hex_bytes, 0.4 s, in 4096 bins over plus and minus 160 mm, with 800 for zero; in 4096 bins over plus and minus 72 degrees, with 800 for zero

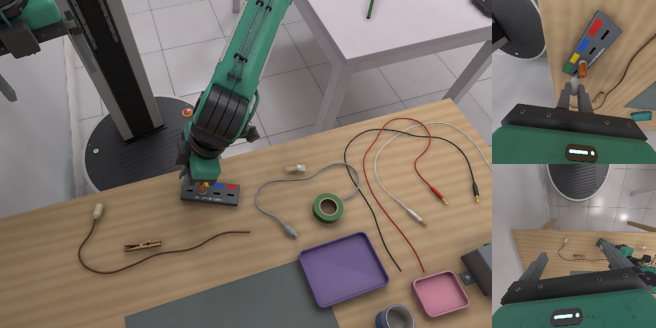R -292 383 370, 0 100 0, 87 0 49, 110. L -117 618 317, -39 91 -10, 23 0 -97, 15. Camera 684, 1 87 50, 100 -1 0

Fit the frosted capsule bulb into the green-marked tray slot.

80080080080080080000081C7FC83E800800800E8B
